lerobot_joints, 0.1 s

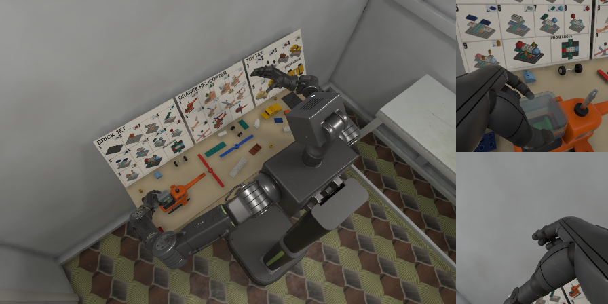R joints 11 29 8 143 65 -51 77, 425 -123 537, 17 99 0, 97 -17 17, 81, tips 13 -10 103, 18 89 104, 3 89 105, -11 90 102, -24 88 86. L joints 14 75 -54 73 159 -38 -46, 412 426 113, -8 -68 -73, -99 -1 11, 33, tips 13 -7 105, 13 -68 105, 5 -38 53, -9 -36 47, -18 -35 42. Torso joints 871. Base. Camera -97 464 1404, 36 -29 -89, -60 -80 2
{"right_j1.pos": 10.7, "right_j2.pos": 29.2, "right_j3.pos": 7.9, "right_j4.pos": 143.5, "right_j5.pos": 65.2, "right_j6.pos": -51.5, "right_j7.pos": 76.6, "right_grip.pos": 100, "right_thumb_x.pos": 12.5, "right_thumb_y.pos": -10.3, "right_thumb_z.pos": 103.3, "right_index_x.pos": 17.8, "right_index_y.pos": 89.0, "right_index_z.pos": 104.3, "right_middle_x.pos": 3.3, "right_middle_y.pos": 89.5, "right_middle_z.pos": 105.3, "right_ring_x.pos": -10.6, "right_ring_y.pos": 89.9, "right_ring_z.pos": 102.2, "right_little_x.pos": -23.6, "right_little_y.pos": 87.9, "right_little_z.pos": 85.8, "left_j1.pos": 14.4, "left_j2.pos": 75.3, "left_j3.pos": -53.9, "left_j4.pos": 73.4, "left_j5.pos": 158.7, "left_j6.pos": -38.2, "left_j7.pos": -45.5, "left_grip.pos": 41, "left_thumb_x.pos": 12.9, "left_thumb_y.pos": -7.2, "left_thumb_z.pos": 104.6, "left_index_x.pos": 12.7, "left_index_y.pos": -68.4, "left_index_z.pos": 105.2, "left_middle_x.pos": 5.4, "left_middle_y.pos": -37.6, "left_middle_z.pos": 52.8, "left_ring_x.pos": -8.8, "left_ring_y.pos": -36.1, "left_ring_z.pos": 47.2, "left_little_x.pos": -18.3, "left_little_y.pos": -35.1, "left_little_z.pos": 42.3, "t1.pos": 870.5, "forward.pos": 0.0, "left.pos": 0.0, "turn_left.pos": 0.0}

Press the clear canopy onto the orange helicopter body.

{"right_j1.pos": 10.7, "right_j2.pos": 29.2, "right_j3.pos": 7.9, "right_j4.pos": 143.5, "right_j5.pos": 65.2, "right_j6.pos": -51.5, "right_j7.pos": 76.6, "right_grip.pos": 100, "right_thumb_x.pos": 12.5, "right_thumb_y.pos": -10.3, "right_thumb_z.pos": 103.3, "right_index_x.pos": 17.8, "right_index_y.pos": 89.0, "right_index_z.pos": 104.3, "right_middle_x.pos": 3.3, "right_middle_y.pos": 89.5, "right_middle_z.pos": 105.3, "right_ring_x.pos": -10.6, "right_ring_y.pos": 89.9, "right_ring_z.pos": 102.2, "right_little_x.pos": -23.6, "right_little_y.pos": 87.8, "right_little_z.pos": 85.8, "left_j1.pos": 14.4, "left_j2.pos": 73.9, "left_j3.pos": -53.8, "left_j4.pos": 71.7, "left_j5.pos": 158.4, "left_j6.pos": -38.6, "left_j7.pos": -46.1, "left_grip.pos": 23, "left_thumb_x.pos": 13.3, "left_thumb_y.pos": -24.0, "left_thumb_z.pos": 102.7, "left_index_x.pos": 13.8, "left_index_y.pos": -52.0, "left_index_z.pos": 103.2, "left_middle_x.pos": 5.4, "left_middle_y.pos": -37.6, "left_middle_z.pos": 53.5, "left_ring_x.pos": -9.0, "left_ring_y.pos": -36.3, "left_ring_z.pos": 47.2, "left_little_x.pos": -18.0, "left_little_y.pos": -35.1, "left_little_z.pos": 42.2, "t1.pos": 870.5, "forward.pos": 0.0, "left.pos": 0.0, "turn_left.pos": 0.0}
